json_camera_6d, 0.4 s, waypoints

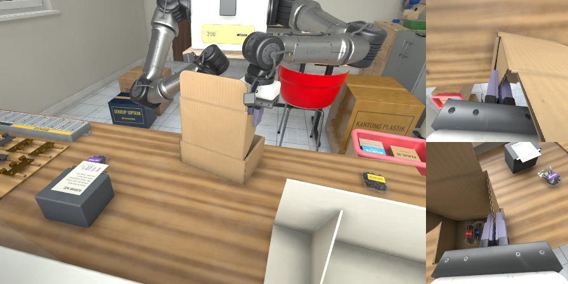R -60 -107 742, -37 88 -29, -89 -25 38, 2. L 109 -59 652, -1 85 53, -86 -28 42, 2. Base. Camera 480, 1 -84 -54
{"right": {"position": [-0.060, -0.107, 0.742], "rotation": [-0.266, -0.405, -0.875, -0.889, -0.249, 0.385], "gripper": 0.002}, "left": {"position": [0.109, -0.059, 0.652], "rotation": [-0.505, 0.453, -0.735, -0.863, -0.279, 0.422], "gripper": 0.002}, "base": [0.000, 0.000, 0.000]}

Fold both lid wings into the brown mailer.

{"right": {"position": [-0.050, -0.101, 0.751], "rotation": [-0.288, -0.515, -0.807, -0.824, -0.296, 0.483], "gripper": 0.000}, "left": {"position": [0.107, -0.059, 0.667], "rotation": [-0.389, 0.384, -0.837, -0.918, -0.236, 0.319], "gripper": 0.000}, "base": [0.000, 0.000, 0.000]}
